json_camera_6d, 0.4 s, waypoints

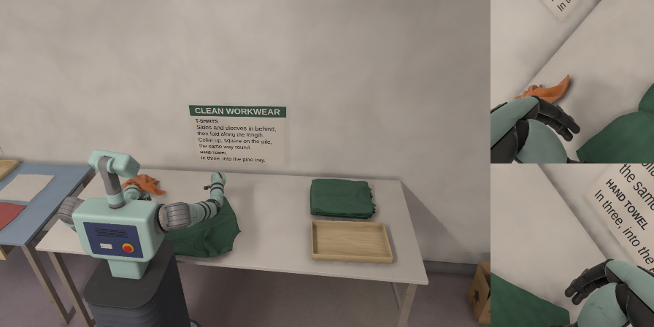R -159 182 2296, 7 83 55, -8 -55 83, 36, tips 13 15 104, 18 64 105, 3 64 105. L -570 253 2235, 6 83 55, -17 56 -81, 36, tips 13 -15 105, 18 -64 106, 4 -64 105. Base. Camera 1449, -6 -83 -55
{"right": {"position": [-0.159, 0.182, 2.296], "rotation": [-0.995, 0.098, -0.030, -0.079, -0.546, 0.834], "gripper": 0.036, "thumb": [0.013, 0.015, 0.104], "index": [0.018, 0.064, 0.105], "middle": [0.003, 0.064, 0.105]}, "left": {"position": [-0.570, 0.253, 2.235], "rotation": [0.983, 0.045, -0.176, -0.171, 0.556, -0.813], "gripper": 0.036, "thumb": [0.013, -0.015, 0.105], "index": [0.018, -0.064, 0.106], "middle": [0.004, -0.064, 0.105]}, "base": [0.000, 0.000, 0.000]}

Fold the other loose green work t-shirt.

{"right": {"position": [-0.156, 0.205, 2.314], "rotation": [-0.995, 0.098, -0.030, -0.079, -0.546, 0.834], "gripper": 0.037, "thumb": [0.013, 0.015, 0.104], "index": [0.017, 0.064, 0.106], "middle": [0.003, 0.065, 0.105]}, "left": {"position": [-0.568, 0.275, 2.253], "rotation": [0.983, 0.045, -0.176, -0.171, 0.556, -0.813], "gripper": 0.037, "thumb": [0.013, -0.015, 0.105], "index": [0.018, -0.064, 0.106], "middle": [0.004, -0.064, 0.105]}, "base": [0.000, 0.000, 0.000]}
